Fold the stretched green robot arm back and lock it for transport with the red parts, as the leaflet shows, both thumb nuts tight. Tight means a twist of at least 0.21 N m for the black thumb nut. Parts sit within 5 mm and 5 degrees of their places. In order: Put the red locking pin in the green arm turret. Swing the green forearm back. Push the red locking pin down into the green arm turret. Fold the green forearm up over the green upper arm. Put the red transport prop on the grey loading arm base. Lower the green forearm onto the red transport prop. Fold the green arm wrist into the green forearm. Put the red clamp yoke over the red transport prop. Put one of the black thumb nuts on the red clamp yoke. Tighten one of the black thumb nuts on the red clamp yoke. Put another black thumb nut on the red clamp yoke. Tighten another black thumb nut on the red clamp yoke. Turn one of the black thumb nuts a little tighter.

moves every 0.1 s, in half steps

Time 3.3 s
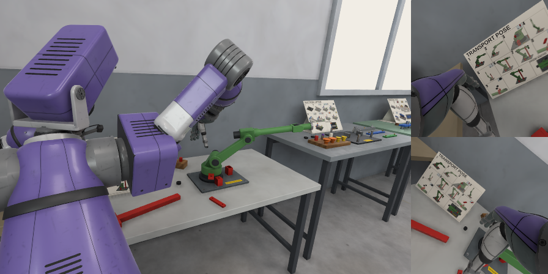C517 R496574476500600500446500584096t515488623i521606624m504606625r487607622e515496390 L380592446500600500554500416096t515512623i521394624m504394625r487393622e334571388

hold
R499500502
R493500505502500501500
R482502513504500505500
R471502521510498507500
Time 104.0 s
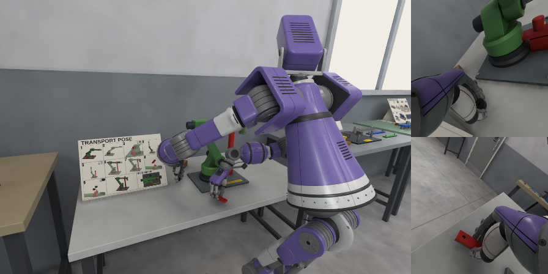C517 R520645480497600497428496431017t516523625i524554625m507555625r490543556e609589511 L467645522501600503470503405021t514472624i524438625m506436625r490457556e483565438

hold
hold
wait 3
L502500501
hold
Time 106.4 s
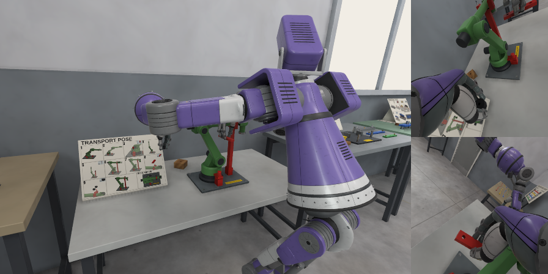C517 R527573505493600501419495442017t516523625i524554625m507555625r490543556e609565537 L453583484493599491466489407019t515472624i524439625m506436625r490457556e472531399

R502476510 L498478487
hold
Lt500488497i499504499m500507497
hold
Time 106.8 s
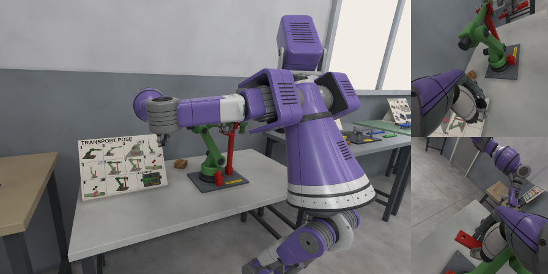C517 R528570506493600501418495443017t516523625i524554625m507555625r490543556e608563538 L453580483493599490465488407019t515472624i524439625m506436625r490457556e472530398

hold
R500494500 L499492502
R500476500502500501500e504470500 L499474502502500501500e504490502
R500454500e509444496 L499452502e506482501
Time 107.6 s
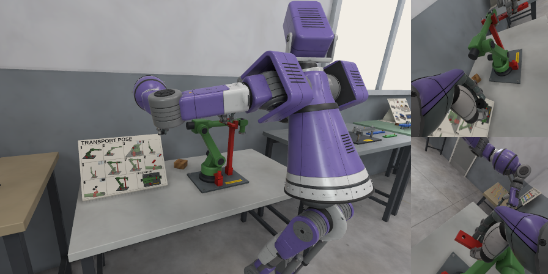C517 R528555506493600502418495442017t516523625i524554625m507555625r490543556e610546537 L453565483492599492465490407020t515472624i524439626m506436625r490457556e475525399

R500480500498500499500e518456474 L500484500496500500500t499488497e518496516
R500498500496500498500e516476479 L500502500e516508517
R500508500 L500512500496500498500e508512511
Le502512505
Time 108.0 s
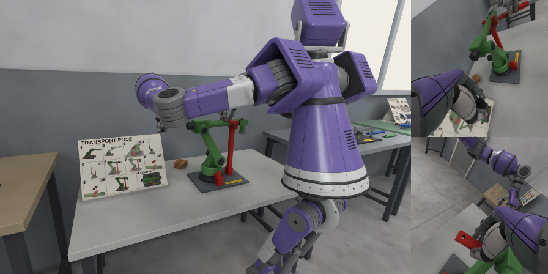C517 R528554506494600500418495443017t516523625i524554625m507555625r490543556e613541533 L453565483493599489465488407020t514472624i524439626m506436625r490457556e478526402

hold
hold
R500500500 B501500499
B507497489
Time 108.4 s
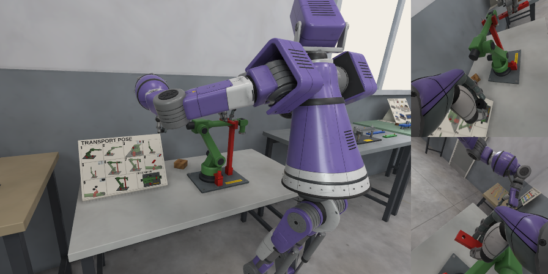C517 R528554506493600501418495443017t516523625i524554625m507555625r490543556e613541533 L453564483493599490465488407020t514472624i524439626m506436625r490457556e478526403

B517492472
B526488458
B529487454
B523490464
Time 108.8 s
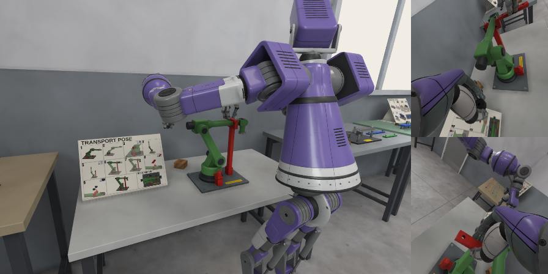C517 R534554523494600501413495451017t516523625i524554625m507555625r490543556e621541540 L457564507492599490456488411020t514472624i524439626m506436625r490457556e473526424

B511495482
Rt503520495i497491497m498491495
hold
hold
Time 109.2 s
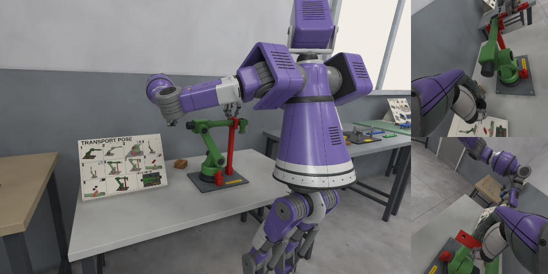C517 R536554528493600501411495454017t517523625i524555626m506555625r490543556e624541542 L459564514492599491453488413020t514472624i524439626m506436625r490457556e473526431

hold
hold
hold
hold
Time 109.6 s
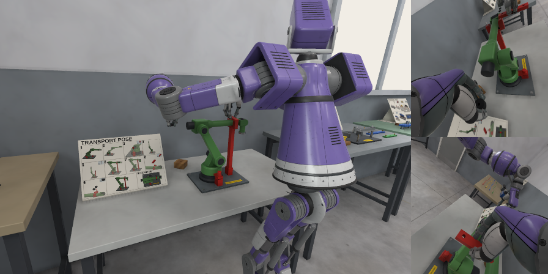C517 R536554528494600501411495454017t517523625i523555626m505554624r490543556e624541542 L459564514492599491453488413020t514472624i524439626m506436625r490457556e473526431

Rt500520495m500492497
hold
hold
R494472528498502499500 L514482496501504498500t502488497i499505498
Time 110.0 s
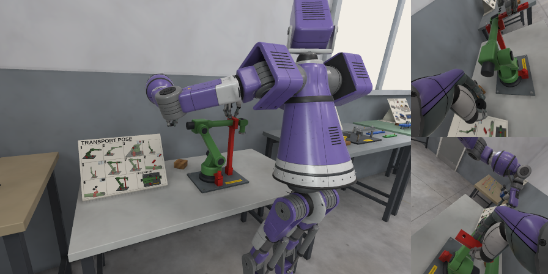C517 R536554528494600501411495454017t516523625i523555626m506555625r490543556e624541542 L459564514492599491453488413020t514472624i524439626m506436625r490457556e473526431

R489448560498504499500 L528462490504508497500
R494444576498504499500 L539448491504510497500
R504462579496504498500 L544448494502510496500t501487497
R514482577496506498500t500519495m500492495 L548446496503510495500t500488497m500507498
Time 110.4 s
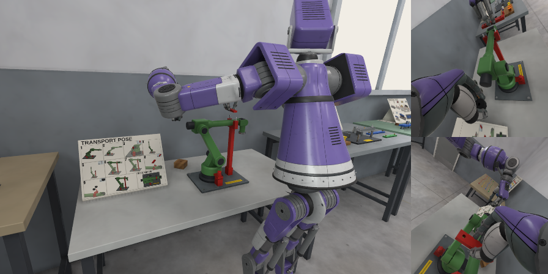C517 R535544541495600499410495456017t516523625i523555626m506555625r490543556e621533545 L466555513493600493448490415020t515472624i524439625m506436625r490457556e472524429

R522500575 L548446494503512495500
R525520560498504499500 L548446494503512495500
R522532543 L550448495503510495500
R513538523 L550448495503510495500
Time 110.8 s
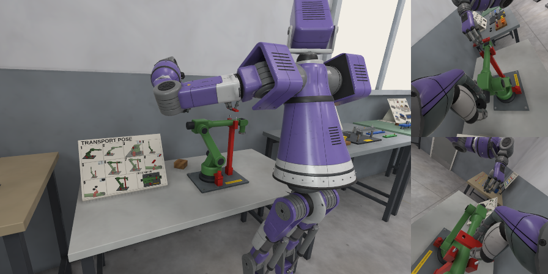C517 R540547554495600498409495459017t516523625i523555626m506555625r490543556e624533546 L477544511496600496441494420020t515472624i524439625m506436625r490457556e471522429

R503536506 L545452496503510495500
R500524500 L530468498
hold
hold
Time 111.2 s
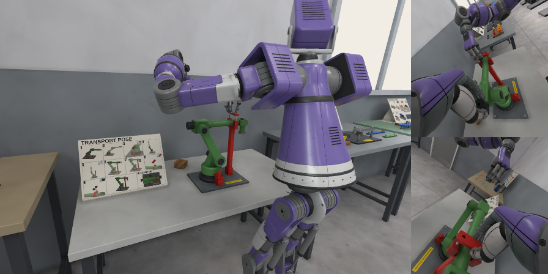C517 R540552555495600498409495459017t516523625i523555626m506555625r490543556e626535545 L483537511498600497437496422020t515472624i524439625m506436625r490457556e471521430

Rt499519495m499492497 Lm500507497
R498500499
R498504499496496495500
R498508499492494494500
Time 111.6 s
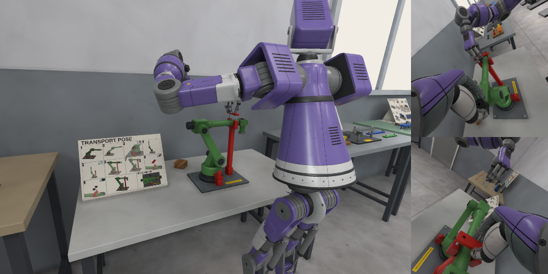C517 R540553555496600497409495458017t514523624i523555626m506556626r490543556e625535545 L483537511498600497437497422020t515472624i524439625m506436625r490457556e471521430

R500508500
R500506500498498499500t502519495m500490495
R500506500
R500508500
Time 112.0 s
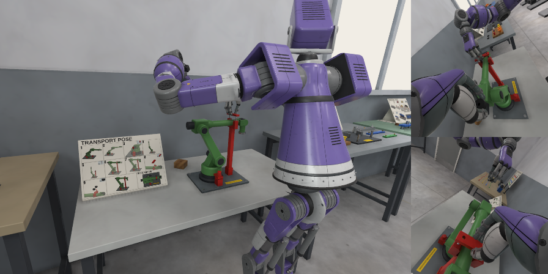C517 R540554555498600494410496456017t514523624i523555626m506556626r490543556e624535545 L483537511498600497437497422020t515472624i524439625m506436625r490457556e471521430

R500512500
R500512500
hold
hold
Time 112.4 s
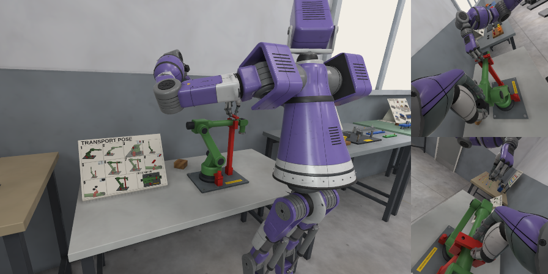C517 R540556555498600494410496456017t515523624i523555626m507555625r490543556e624536545 L483537511498600497437497422020t515472624i524439625m506436625r490457556e471521430

L500500500
hold
hold
R500498500500502500500
R500496500500504500500
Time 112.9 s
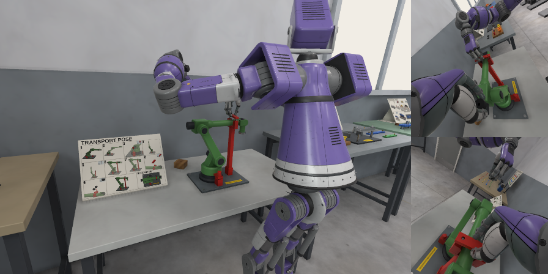C517 R540556555498600494410496457017t515523624i523555626m507555625r490543556e624536545 L483537511498600497437497422020t515472624i524439625m506436625r490457556e471521430

R502496501497506501500
R502498501496506500500
R502502501493504501500
R501502503489500499500
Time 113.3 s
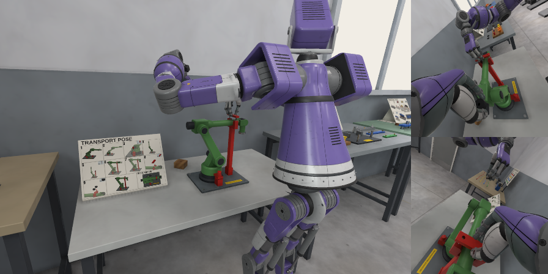C517 R540556555498600492408495460017t515523624i523555626m507555625r490543556e625536545 L483537511498600497437497422020t515472624i524439625m506436625r490457556e471521430

R501504503488500496500
R498502504490500497500
R497502501494500499500
hold
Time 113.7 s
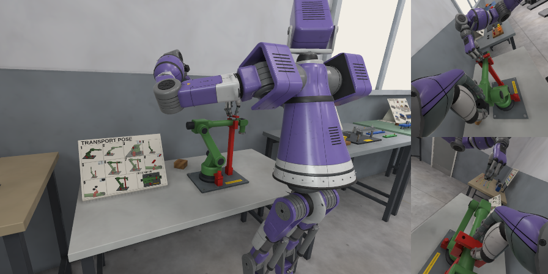C517 R540556555499599485408493460017t515523624i523555626m507555625r490543556e623536545 L483537511498600497437497422020t515472624i524439625m506436625r490457556e471521430

hold
hold
R503502499506500501500
R503504499510500503500
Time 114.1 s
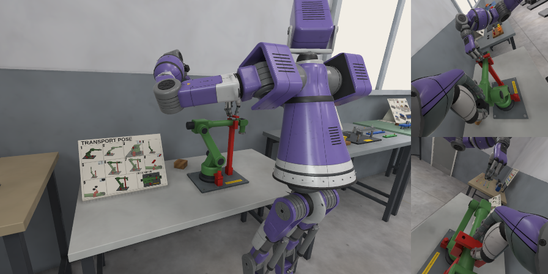C517 R540557555499599487408494460017t515523624i523555626m507555625r490543556e623536545 L483537511498600497437497422020t515472624i524439625m506436625r490457556e471521430

R501508498512502504500
R501510498509502505500
R501512498505500503500
R501512498
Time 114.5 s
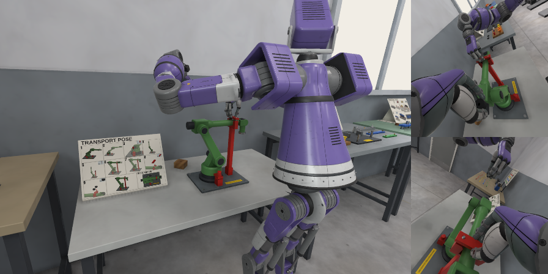C517 R540559555496600493408494460017t515523624i523555626m507555625r490543556e626538544 L483537511498600497437497422020t515472624i524439625m506436625r490457556e471521430

R498512499
R500510500
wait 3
Rt501510498i499495498m499495498
Rt500499500i500499500m500499500
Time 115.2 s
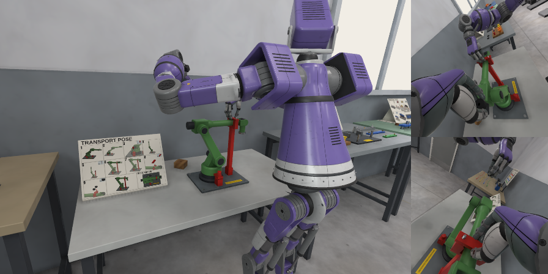C517 R540560555496600492408494460017t515523624i523555626m506555625r490543556e626539544 L483537511498600497437497422020t515472624i524439625m506436625r490457556e471521430

Ri500501500m500501500
Rt500499500i500502500m500502500
Rt500499500i500503500m500503500
Rt500498500i500503500m500503500
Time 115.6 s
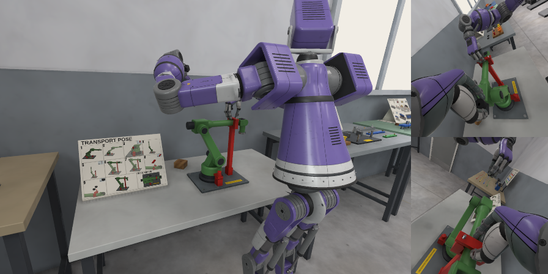C517 R540560555496600492408494460022t515521624i523558626m506558626r490543556e626539544 L483537511498600497437497422020t515472624i524439625m506436625r490457556e471521430

Rt500493500i500512500m500512500r500499504
Rt500489500i500517500m500516500r500498506
Rt501489500r500497507
Rr500499505
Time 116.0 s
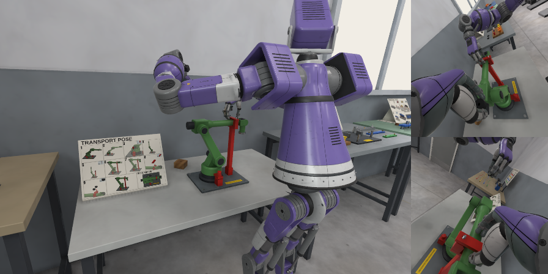C517 R540560555496600492408494460047t515512624i523574626m506574626r490540562e626539544 L483537511498600497437497422020t515472624i524439625m506436625r490457556e471521430

Rt501495499i501502499r500500504
Rt500498499
Rr500500502
Rt500501500
Rt500502501
Rt500503501
Rt500504501
